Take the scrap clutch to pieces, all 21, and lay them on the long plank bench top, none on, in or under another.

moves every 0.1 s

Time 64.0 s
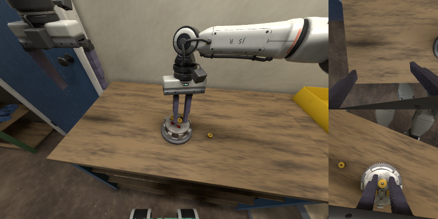C546 R513586319499598480400499502026e579512297 L430553330500600500600500500128e387492268 E500546

R496500501500559499500
R496500502500559500500
R497500503500559500500
R498500504500559500500
R498501504500559500500e507478486
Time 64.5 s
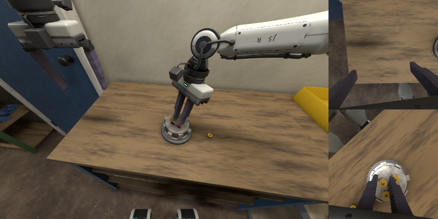C546 R511586320482598492458500591026e588506291 L430553330500600500600500500128e387492268 E500546

R499501504500555500474
R500500502500534500500
R500500501499508500500
R500501498499477500500
R500501496500453500500
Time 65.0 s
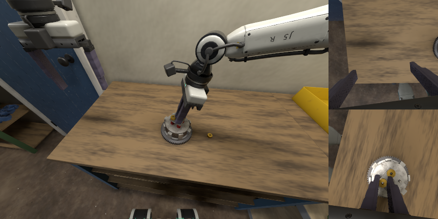C546 R511586321480598499494500600018e589501288 L430554330500600500600500500128e387492268 E500546

R501501496500443500500
R502501496500440500500
R503501496500440500500
R504501497500440500500
R504501498500440500500
